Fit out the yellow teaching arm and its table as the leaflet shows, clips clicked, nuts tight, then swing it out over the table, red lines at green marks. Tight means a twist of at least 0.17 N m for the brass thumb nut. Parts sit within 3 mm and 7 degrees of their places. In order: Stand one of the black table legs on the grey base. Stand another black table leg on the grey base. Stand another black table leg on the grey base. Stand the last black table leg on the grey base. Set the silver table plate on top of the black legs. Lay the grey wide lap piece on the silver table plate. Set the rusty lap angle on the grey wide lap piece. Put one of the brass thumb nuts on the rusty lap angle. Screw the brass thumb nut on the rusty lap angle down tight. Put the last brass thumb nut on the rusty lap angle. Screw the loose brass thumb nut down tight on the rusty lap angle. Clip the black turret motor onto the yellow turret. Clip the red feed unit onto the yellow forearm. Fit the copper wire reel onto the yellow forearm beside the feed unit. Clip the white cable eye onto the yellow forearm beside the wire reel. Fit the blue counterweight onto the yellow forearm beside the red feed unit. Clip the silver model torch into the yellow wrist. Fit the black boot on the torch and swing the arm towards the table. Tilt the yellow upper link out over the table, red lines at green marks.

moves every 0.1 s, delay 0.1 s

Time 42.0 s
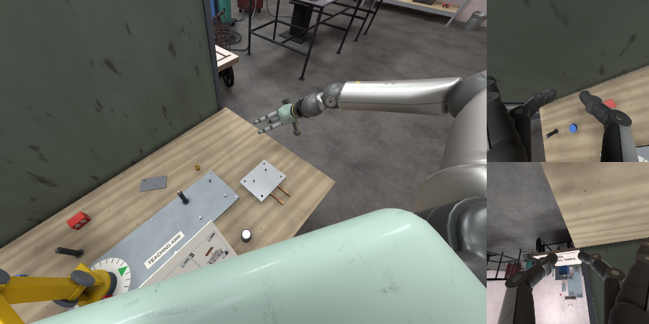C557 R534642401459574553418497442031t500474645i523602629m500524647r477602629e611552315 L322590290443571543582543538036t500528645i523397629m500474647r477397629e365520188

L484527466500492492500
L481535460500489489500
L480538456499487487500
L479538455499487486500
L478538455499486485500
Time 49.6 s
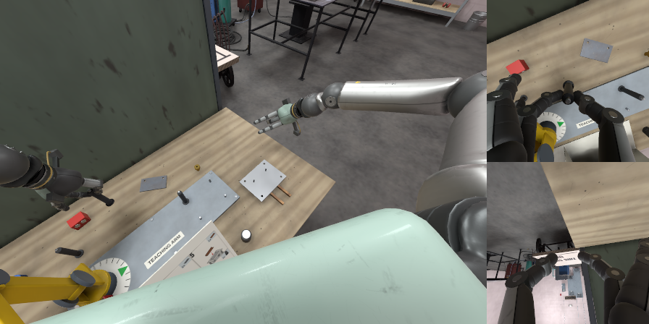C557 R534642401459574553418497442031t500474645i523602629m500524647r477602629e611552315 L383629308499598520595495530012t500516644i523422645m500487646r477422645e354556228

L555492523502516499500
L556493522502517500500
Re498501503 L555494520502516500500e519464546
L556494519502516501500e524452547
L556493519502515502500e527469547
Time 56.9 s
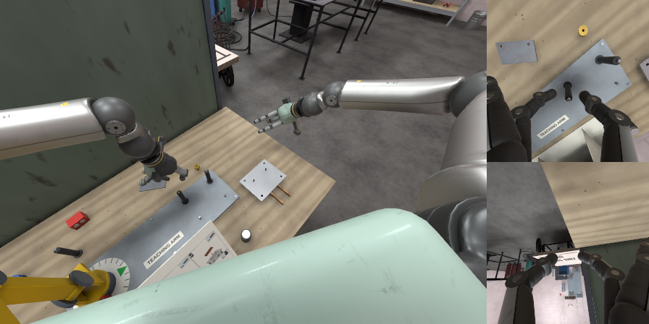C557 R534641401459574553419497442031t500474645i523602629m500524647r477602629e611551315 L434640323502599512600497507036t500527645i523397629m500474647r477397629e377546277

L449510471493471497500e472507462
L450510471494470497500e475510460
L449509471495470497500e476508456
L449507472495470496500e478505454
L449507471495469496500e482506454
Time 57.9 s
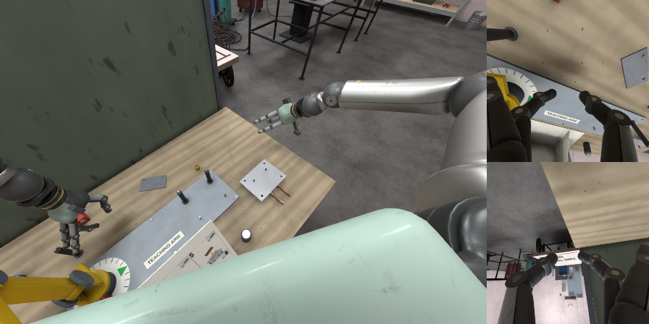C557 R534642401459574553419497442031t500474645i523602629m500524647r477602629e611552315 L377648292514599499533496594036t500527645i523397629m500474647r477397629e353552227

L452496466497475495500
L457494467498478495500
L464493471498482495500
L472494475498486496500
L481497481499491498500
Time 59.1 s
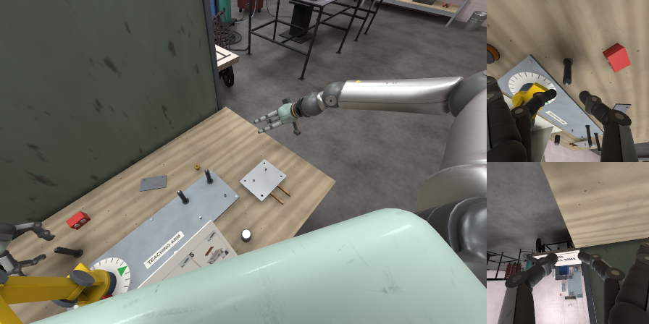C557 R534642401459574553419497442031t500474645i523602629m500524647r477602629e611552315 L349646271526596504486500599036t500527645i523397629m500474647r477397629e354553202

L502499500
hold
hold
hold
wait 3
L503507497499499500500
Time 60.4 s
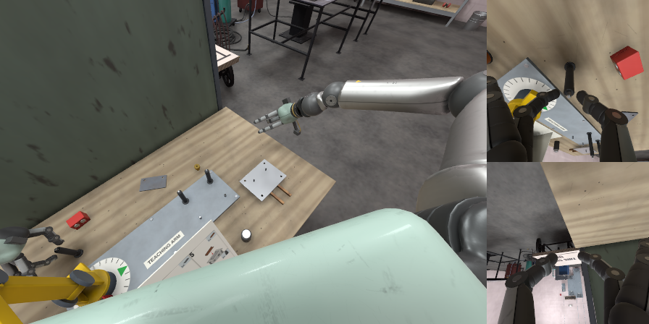C557 R534642401459574553418497442031t500474645i523602629m500524647r477602629e611552315 L350655270526597503485501599023t500522645i523397629m500481647r477397629e354554204

L501510499t500494498i500501501m500509497r500501501
Lt500489496i500504503m500518493r500504503
Lt500483493i500507506m500525488r500507506
Lt500483493i500506505m500523489r500506505
Li500506505r500506505
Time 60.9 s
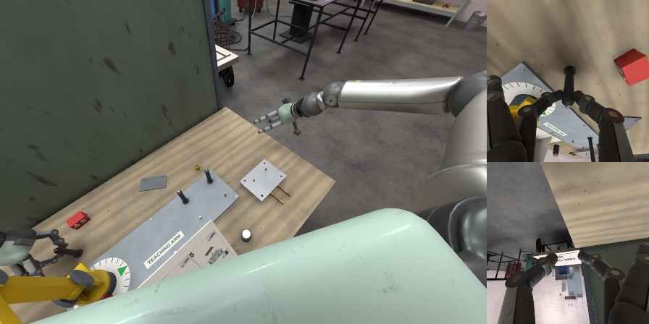C557 R534642401459574553419497442031t500474645i523602629m500524647r477602629e611552315 L351659270525597503485501599012t500516644i523402633m500487646r477402633e354555205

L501498499i500506505r500506505
L501494499i500506505r500506505
L501489500
L501483500
L501479499
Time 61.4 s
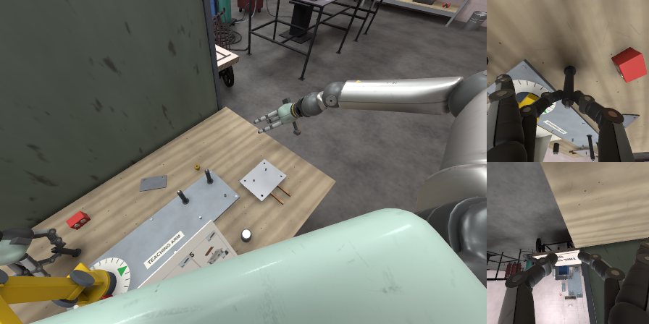C557 R534642401459574553418497442031t500474645i523602629m500524647r477602629e611552315 L351656270525597503485501599011t500516644i523411640m500487646r477411640e354555204

L500479499
L500482499
L501489499
hold
hold
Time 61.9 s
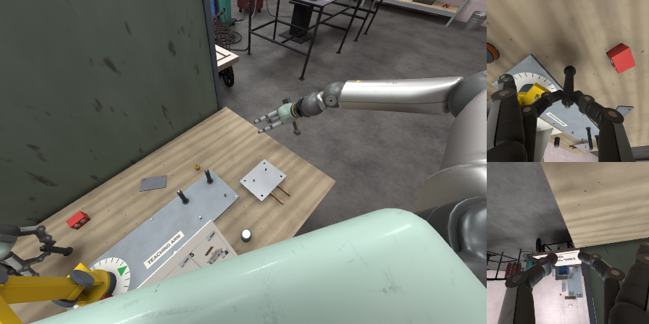C557 R534642401459574553418497442031t500474645i523602629m500524647r477602629e611552315 L351647270525597503485501599011t500516644i523412641m500487646r477412641e354554202

hold
L511498511500501500500
L522497524500503500500
L534499534499505500500
L544502536499506500500
L552502535499507500500e498496540
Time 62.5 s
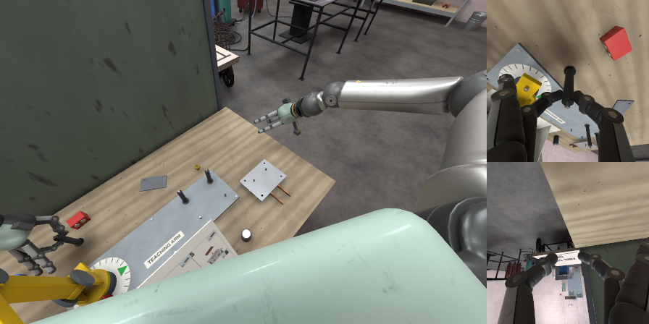C557 R534641401459574553418497442031t500474645i523602629m500524647r477602629e611552316 L359647279526597501489501599011t500516644i523412641m500487646r477412641e353554210

L555500530500508500500e499495540
L557497525500509500500e503496539
L560497518499509500500
L562494513500509500500
L562493509500509500500
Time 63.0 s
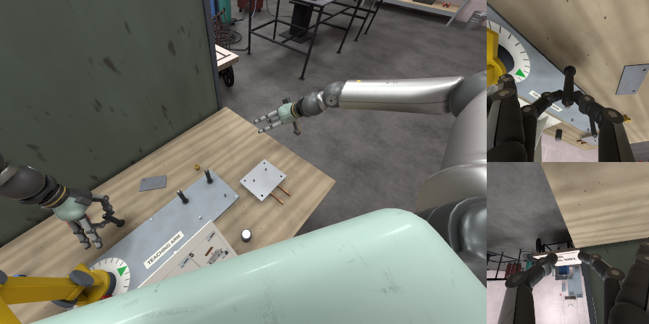C557 R534641401459574553418497442031t500474645i523602629m500524647r477602629e611552315 L389647294525597496505503600011t500516644i523412641m500487646r477413641e354552230

L562492505500508499500
L562491502500507499500
L561489500500506500500e514497541
L562488499500506500500e518495545
L558489500500504500500e521497544
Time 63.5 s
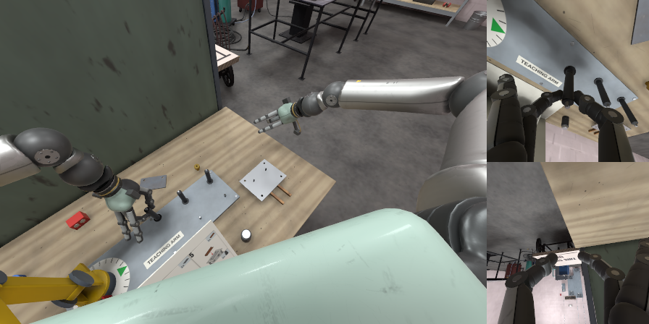C557 R534641401459574553418497442031t500474645i523602629m500524647r477602629e611551315 L424643297523597492520504598011t500516644i523412641m500487646r477413641e360552251

L557491501500503499500e523499544
L548493502501502499500
L538496504
L527500504
L516503503500501499500
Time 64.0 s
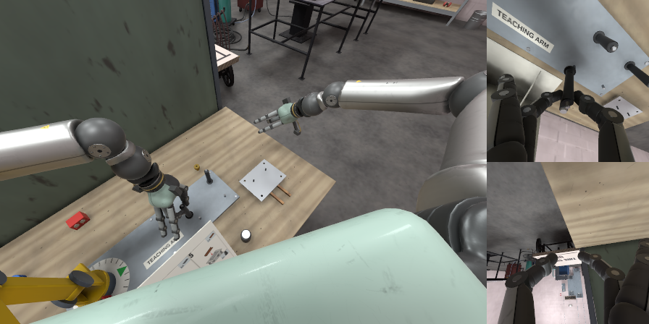C557 R534642401459574553418497442031t500474645i523602629m500524647r477602629e610552315 L452639298522597491525503597011t500516644i523412641m500487646r477413641e372552272

L507502501
L502501499
hold
hold
L499499499
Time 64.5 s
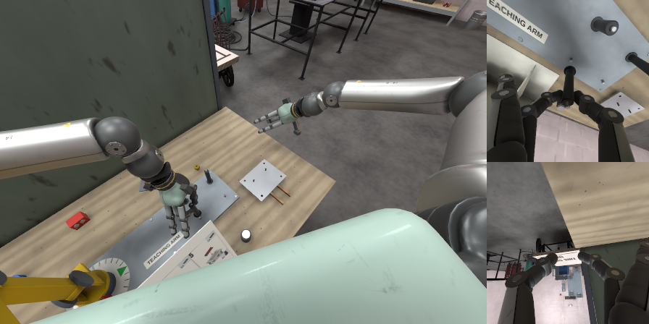C557 R534641401459574553419497442031t500474645i523602629m500524647r477602629e611552315 L456640299523597491526503597011t500516644i523412641m500487646r477413641e375553276

hold
L498499499
hold
L498499498
hold
hold
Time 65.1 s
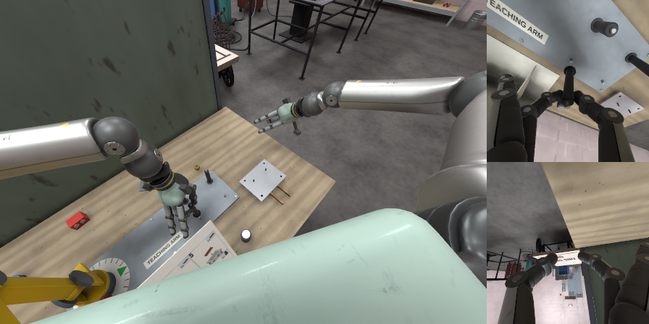C557 R534642401459574553418497442031t500474645i523602629m500524647r477602629e611552315 L456640299523597491526503597011t500516644i523412641m500487646r477413641e375553275

L500500499
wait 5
L499506499500500501500
L498513500501500502500
L499517500
L500518499
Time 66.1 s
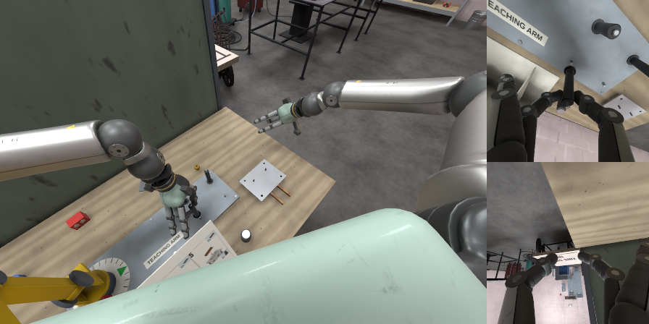C557 R534642401459574553418497442031t500474645i523602629m500524647r477602629e611552315 L455643300522597491526503597011t500516644i523412641m500487646r477413641e376554276

L499515498
L499510498
L500506499
L500504499
L500504499
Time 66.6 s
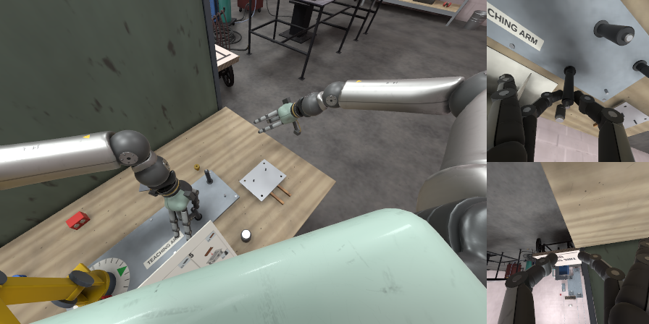C557 R534642401459574553419497442031t500474645i523602629m500524647r477602629e611552315 L456650299521597491526503597011t500516644i523412641m500487646r477413641e376559276

L501504499
L500504499
L499503499
L499502498
hold
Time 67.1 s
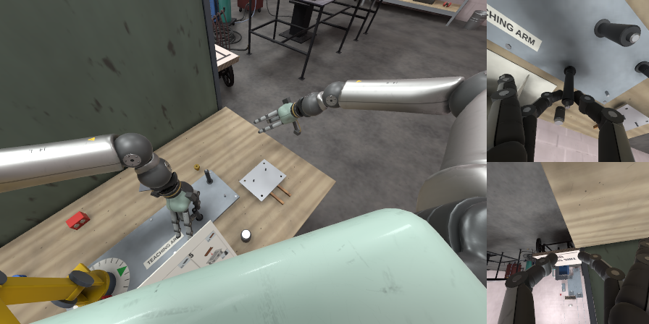C557 R534642401459574553418497442031t500474645i523602629m500524647r477602629e611552315 L456653300521597492526503597011t500516644i523412641m500487646r477413641e377560277

hold
hold
L499502499
L499505499
L500506499
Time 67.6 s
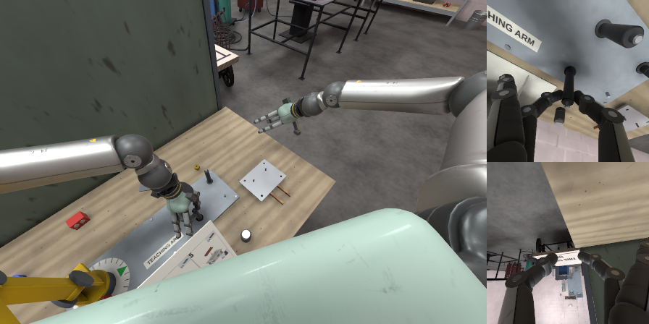C557 R534642401459574553419497442031t500474645i523602629m500524647r477602629e610552315 L456654300521597492526503597011t500516644i523412641m500487646r477413641e377561277

L500505499t500488495i500499499m500517493r500499499
Lt500496499i500499500m500506498r500499500
Lt500501500m500500499
Li500499499m500499500r500499499
Lt500501500
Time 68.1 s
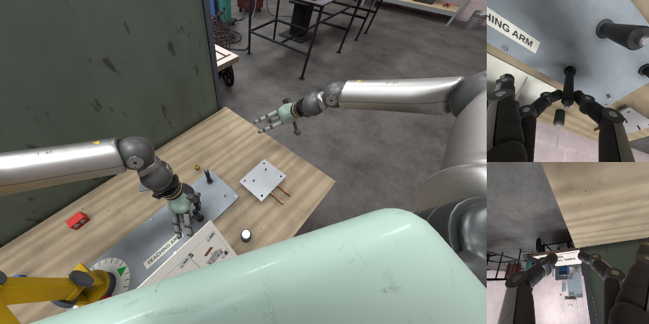C557 R534642401459574553419497442031t500474645i523602629m500524647r477602629e610552315 L456656300521597492526503597015t500517645i523413641m500485646r477413641e377562277

Lt500501500
L499499499t500503500m500498500
L499494499t500508500i500496498m500492500r500496498
L500487499t500508500i500490493m500492500r500490493
L500478499t500505500i500489492r500489492e499485501
L499472499e498482500
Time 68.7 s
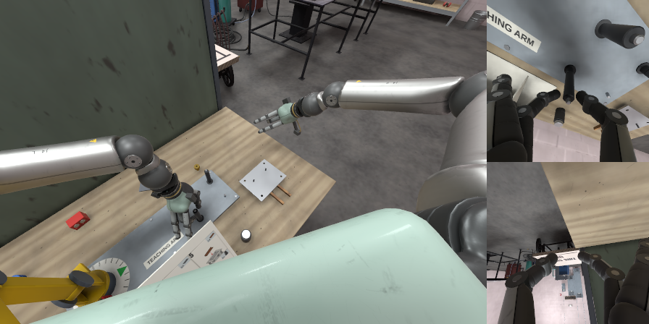C557 R534642401459574553419497442031t500474645i523602629m500524647r477602629e611552315 L456653300522597492526503597027t500524645i523409638m500479646r477409638e377561276

L499473499i500494494r500494494e498483499
L500477499i500496496r500496496
L500487499i500496496r500496496
Li500498498r500498498
L500499499
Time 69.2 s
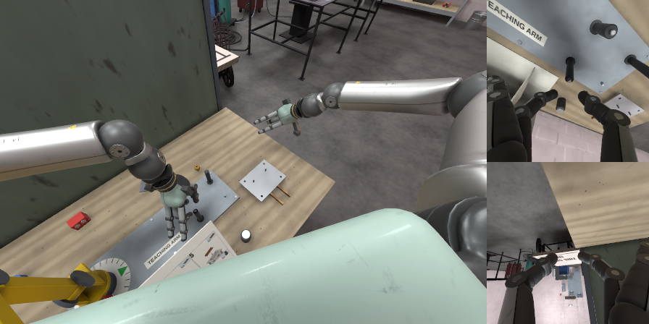C557 R534643401459574553418497442031t500474645i523602629m500524647r477602629e610552315 L456642300521597492525503597032t500526645i523402633m500476646r477402633e376554276

hold
Li500495495r500495495
hold
L500499498
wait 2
L492489505501499499500t500502500m500497500
L482478511503499497500
L468472517510498492500
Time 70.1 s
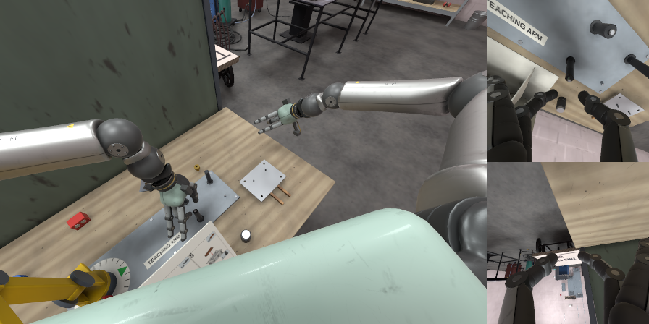C557 R534643401459574553418497442031t500474645i523602629m500524647r477602629e610552315 L455640300522597492525502597032t500526645i523402633m500476646r477402633e375553275

L458471520516497488500
L449472519519497486500
L447475515520497485500
L446478511520496484500
L444480509520496483500
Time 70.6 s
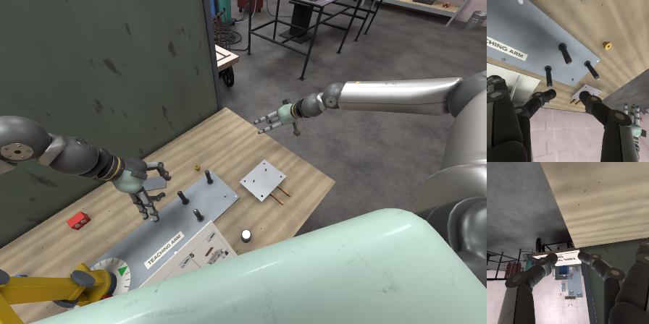C557 R534642401459574553419497442031t500474645i523602629m500524647r477602629e611552315 L433625312542588520518470594036t500527645i523402633m500474646r477402633e356551240

L443483504519497484500
L440486499519497484500
L441489492518497483500
L443492485515497484500
L444494478513498485500
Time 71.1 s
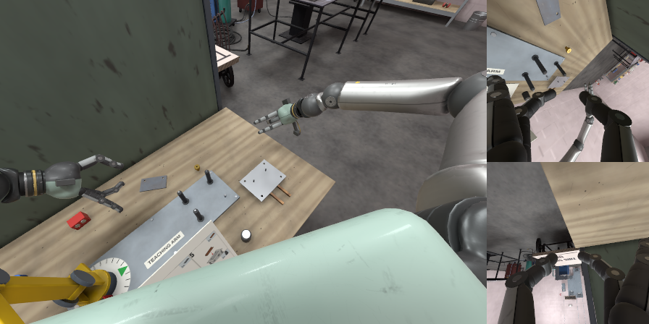C557 R534642401459574553419497442031t500474645i523602629m500524647r477602629e611552315 L401616314564559550497437577036t500527645i523402633m500473646r477402633e354553202

L447497472512498486500
L453500466508499488500e505501483
L457502460505499489500e504503484
L464504455502499491500
L470507449499500494500
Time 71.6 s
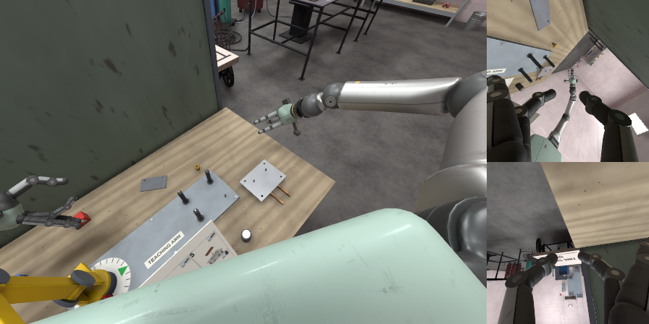C557 R534642401459574553419497442031t500474645i523602629m500524647r477602629e611552315 L373614298573531561478427564036t500527645i523402633m500473646r477402633e358553188

L477508447497501496500
L483508444494501497500
L490509443492500499500
L496510442490501501500
L501510442488501503500
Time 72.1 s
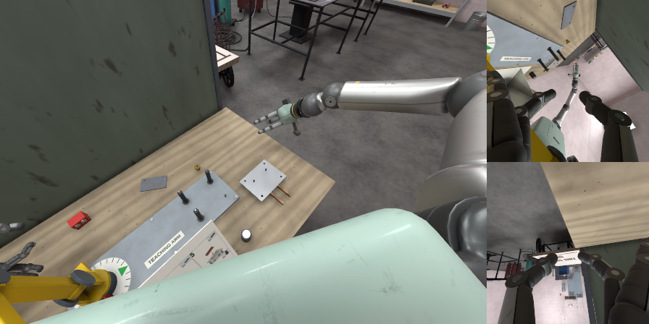C557 R534642401459574553418497442031t500474645i523602629m500524647r477602629e611552316 L360619268575531559473433569036t500527645i523402633m500473646r477402633e362547179

L506510442487501504500
L511510444486501505500e510471492
L515511444485501506500
L519511444485501506500
L522511445485501507500
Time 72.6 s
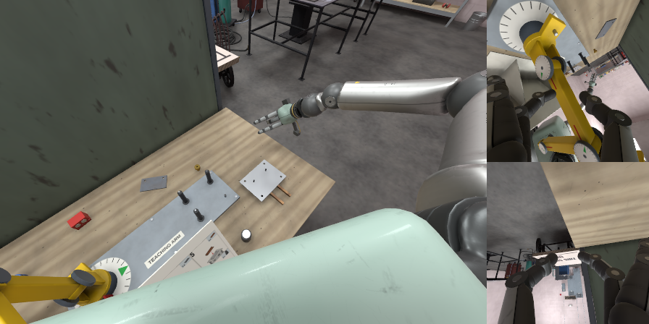C557 R534643401459574553418497442031t500474645i523602629m500524647r477602629e610552316 L363626237572550549478450584036t500527645i523402633m500473646r477402633e368531173

L525510446484501508500
L528510447484501508500
L531511448484500508500e520476491
L532511451485500509500e521479491
L534511453485501509500e520479493
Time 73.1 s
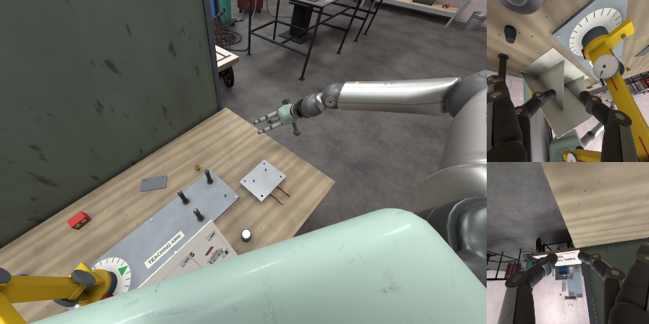C557 R534643401459574553418497442031t500474645i523602629m500524647r477602629e610552316 L376633207563571531483474595036t500527645i523402633m500473646r477402633e378515168

L537511454485501508500
L538512458486500508500
L537513461488500507500
L533514467492500504500
L527514474496500502500e505504492
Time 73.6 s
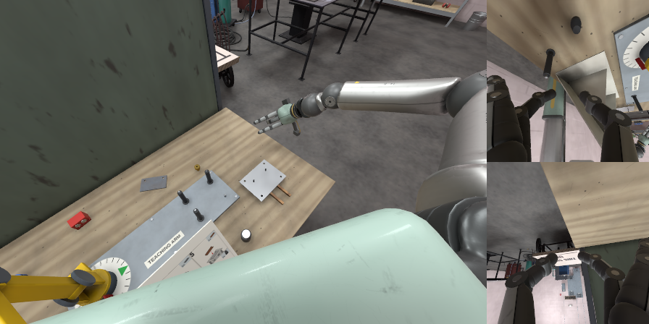C557 R534643401459574553419497442031t500474645i523602629m500524647r477602629e610552316 L396640182551585510486497599036t500527645i523402633m500473646r477402633e387506165

L519514482
L512513489
L506508495
hold
hold
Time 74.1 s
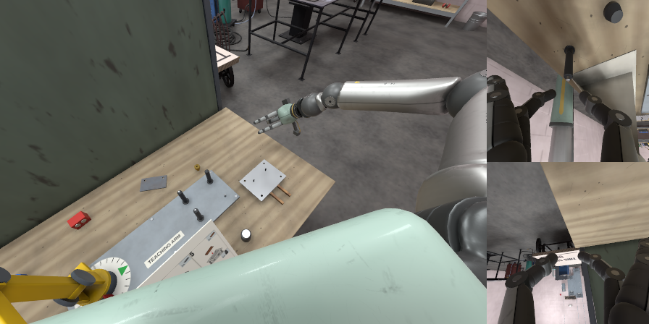C557 R534642402459574553418497442031t500474645i523602629m500524647r477602629e610552316 L405647174550587507486500599036t500527645i523402633m500473646r477402633e388509163

hold
hold
hold
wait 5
L500500500
hold
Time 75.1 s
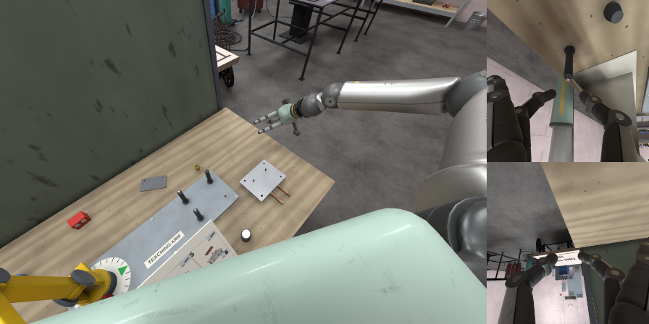C557 R534642401459574553418497442031t500474645i523602629m500524647r477602629e610552316 L405647174550587507486500599036t500527645i523402633m500473646r477402633e387509163

hold
L501500499
hold
L501501499
L502508498
L503516498t500499500m500501500
L502520498t500495500m500504500
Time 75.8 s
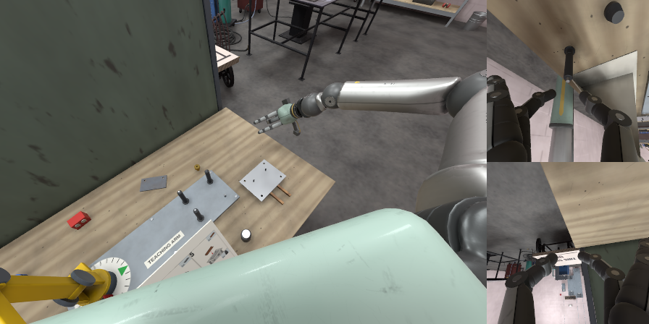C557 R534642401459574553418497442031t500474645i523602629m500524647r477602629e610552316 L405648174550587507486500599036t500527645i523402633m500473646r477402633e386511162

L501521498t500492500m500508500
L500520499t500489500m500510500
L500517499500500501500t500489500m500511500
L501510499t500498499m500503499
Lt500493497i500497498m500510496r500497498e501503497
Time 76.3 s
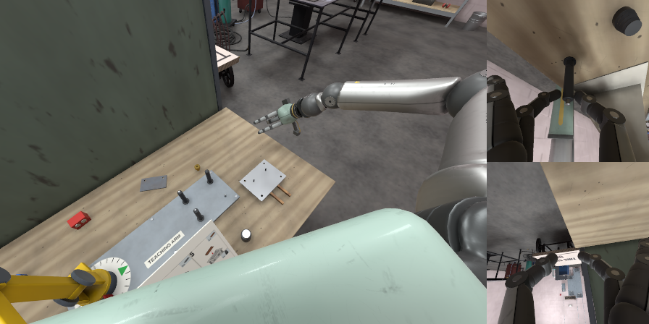C557 R534642401459574553419497442031t500474645i523602629m500524647r477602629e610552316 L406659174549587507486500599017t500518645i523402633m500483646r477402633e380520162

Lt500488495i500501500m500519492r500501500
Lt500484493i500504503m500523489r500504503
Li500506505m500522490r500506505
L500499499i500507505r500507505
L500495499t500490496i500507505m500515494r500507505
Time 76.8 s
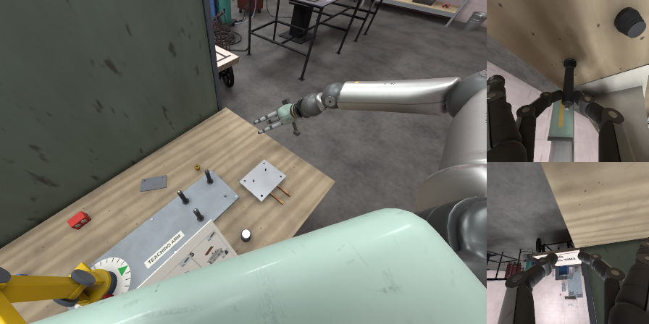C557 R534642402459574553418497442031t500474645i523602629m500524647r477602629e610552316 L406660174549587507486500599012t500516644i523405635m500486645r477405635e381521162

L500490499t500494498i500506504m500508497r500506504
L501484500i500506504r500506504
L501479500i500504502m500509497r500504502
L501479499t500494498
L500483499
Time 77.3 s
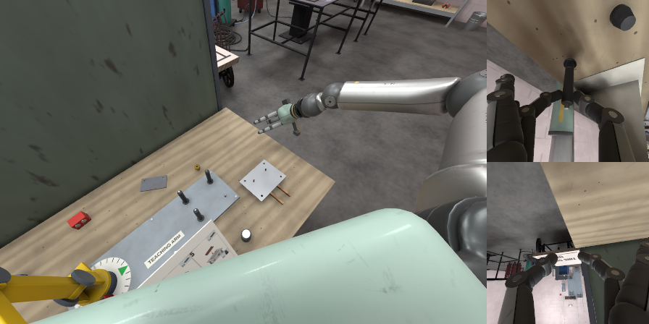C557 R534643401459574553418497442031t500474645i523602629m500524647r477602629e610552316 L406654174549587507486500599013t500516644i523414642m500485646r477414642e384515162

L500490499i500503502r500503502
hold
hold
Li500501500r500501500
L499499500
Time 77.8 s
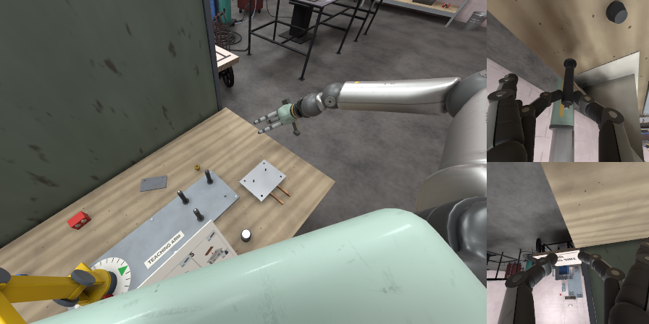C557 R534643401459574553418497442031t500474645i523602629m500524647r477602629e610552316 L406649174549587507486500599013t500516644i523418644m500485646r477418644e386511163

L490493506501499500500
L478487512501497499500i500502501r500502501e502495502
L465488521500493497500e496502503
L455493529501490495500e487511505
L452495534501488494500t500492497m500512495e483517506
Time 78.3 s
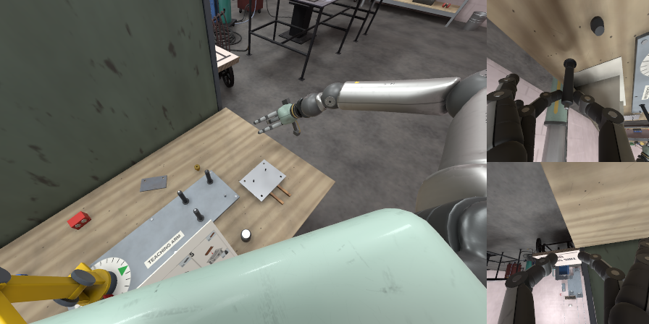C557 R534643402459574553418497442031t500474645i523602629m500524647r477602629e610552316 L396645179550586510480500598013t500516644i523420644m500485646r477420644e386510164

L452495537501486493500t500490496i500501500m500515494r500501500e482519505
L456494539501486493500t500489496m500517493e482520506
L458493541501486493500t500487495i500501500m500519492r500501500e483521506
L463492543501486494500t500486494i500501500m500521490r500501500
L464491546500485494500t500485494m500522490
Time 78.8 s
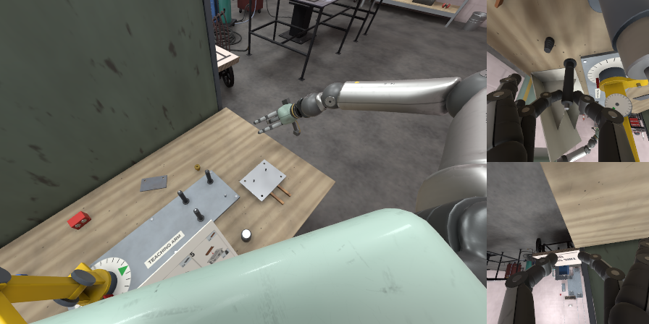C557 R534642401459574553418497442031t500474645i523602629m500524647r477602629e610552316 L371641201556579525457503590012t500516644i523421645m500486645r477422645e377520167

L468490547500485494500
L472489549500484494500
L476487551499484494500
L480485553499484494500e492522502
L485484555499483494500
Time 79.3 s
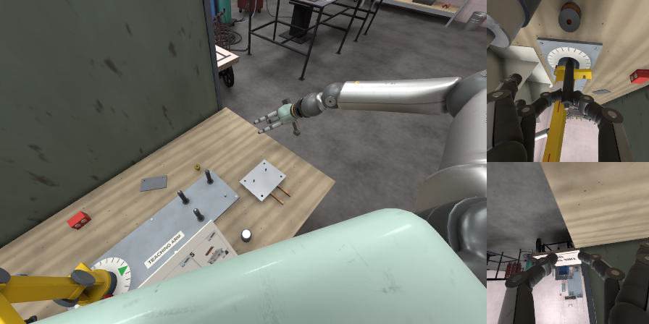C557 R534642401459574553418497442031t500474645i523602629m500524647r477602629e610552316 L354635228556572541433510574012t500515644i523422645m500486645r477422645e370530171

L489482556499483494500
L496482554498484495500
L502481555497485496500
L508481555497485496500
L513481554497485496500
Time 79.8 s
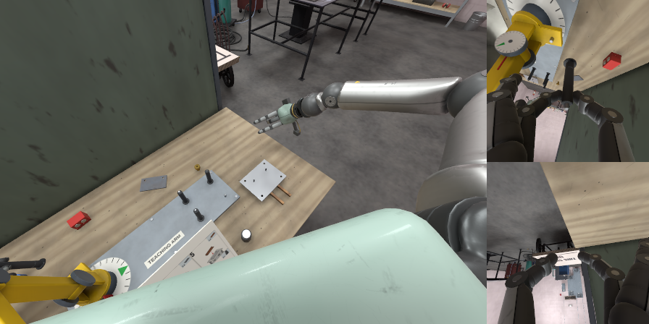C557 R534642401459574553418497442031t500474645i523602629m500524647r477602629e611552316 L349626260549569554416521550012t500515644i523422645m500486645r477422645e367540172

L519480554497486497500
L525481551496487498500e493514511
L531482548496489498500
L535483547496490499500
L539485543496491500500
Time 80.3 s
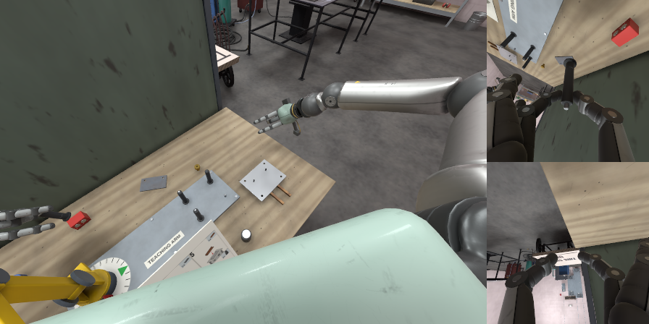C557 R534642401459574553418497442031t500474645i523602629m500524647r477602629e611552316 L360616289539570559408529526012t500515644i523422645m500486645r477422645e363547177

L544486541496492501500
L548489536496493501500t500488495m500519492
L550492533497495502500t500490496m500517493
L553494530497496503500t500492497m500514495
L555496527497497503500t500493498i500501501m500512496r500501501
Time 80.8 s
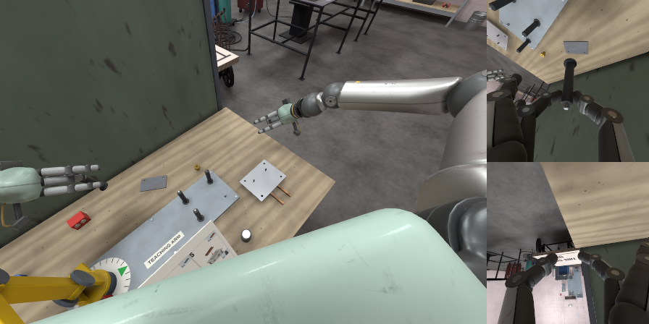C557 R534642401459574553418497442031t500474645i523602629m500524647r477602629e610552315 L384610311529576558405529510012t500515644i523422645m500485645r477422645e356550194

L557498523497499504500t500495498m500510497e491507560
L558501519497500505500e496504566
L560504515497500505500e502503571
L559507512497501505500e508504573
L560509510498502505500e516502575
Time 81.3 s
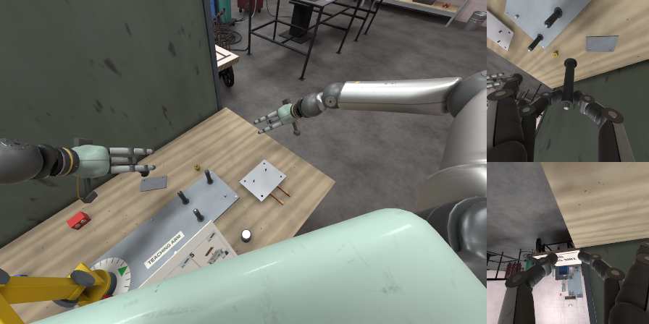C557 R534642401459574553418497442031t500474645i523602629m500524647r477602629e610552315 L415611323521581554403521506013t500516644i523423646m500485646r477423646e353553226

L558512506498502506500t500493498i500499499m500511496r500499499
L560515503498503506500t500492497m500512495e531499576
L559518501498504505500e538487571
L557520498498504505500t500491497m500513495e547476567
L555524495498504506500t500489496m500515494e555477562
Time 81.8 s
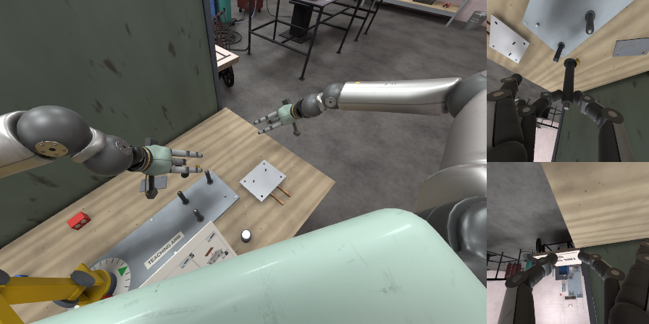C557 R534643401459574553418497442031t500474645i523602629m500524647r477602629e610552315 L448619327515585550401511511013t500516644i523423645m500486646r477423645e368552266

L552527492499503505500t500488495m500518492e560484555
L548529490499502504500t500486494m500520491e559495545
L539528490t500485494m500522490e549508533
L529526490499501501500t500484493m500524489
L517522492
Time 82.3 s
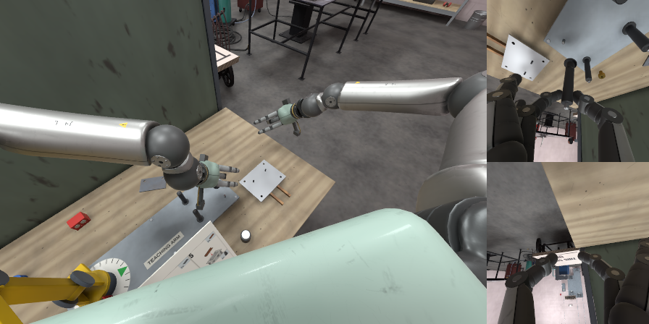C557 R534643401459574553418497442031t500474645i523602629m500524647r477602629e610552315 L474634323509587548401503515012t500515644i523422645m500486646r477422645e398546294

L509517495t500487495m500520491
L504509497t500492497i500501501m500513495r500501501
Lt500494498m500510496
hold
hold
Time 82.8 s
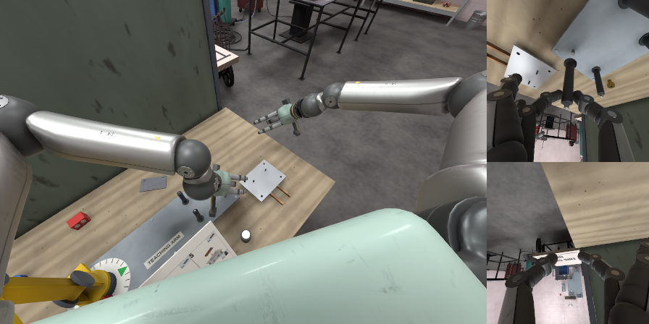C557 R534643401459574553419497442031t500474645i523602629m500524647r477602629e610552315 L480642321509588547401502515013t500516645i523423646m500485646r477423646e405552297

hold
hold
L498499498
hold
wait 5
L498504500501500500500
